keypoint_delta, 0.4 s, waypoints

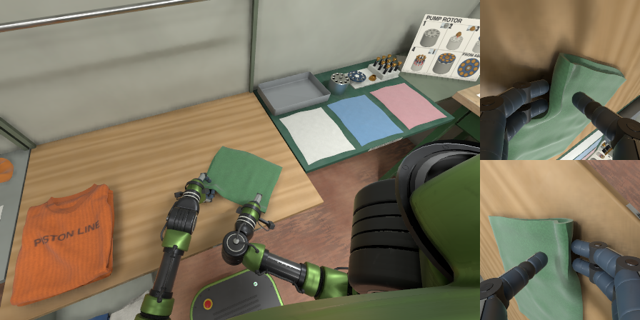R 62 769 305, 24 79 56, -32 61 -72, 26, tips 0 -22 146, 12 21 147, -12 21 147. L -123 769 389, 25 79 56, -11 -56 82, 26, tips 0 22 146, 12 -21 147, -12 -20 147. Base. Head -20 56. Camera 1602, 0 83 56, 100 0 0

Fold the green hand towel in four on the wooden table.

R512404527472554442460528406t500494500i500506500m500506500 L511404525467553444466531409t500505500i500494500m500494500 B500500500 E500500
